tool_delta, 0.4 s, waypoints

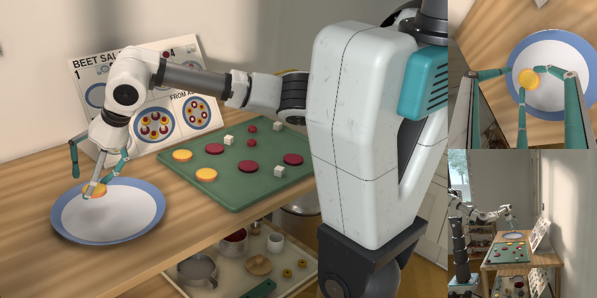R -290 607 907, -40 90 17, 82 44 -36, 56, tips 0 -34 199, 31 17 200, -30 17 199. Base. Camera 686, 1 49 87, 100 -2 0

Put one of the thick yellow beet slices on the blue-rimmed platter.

R472492554501499498485t500499500i486498497m513499498 B500500500
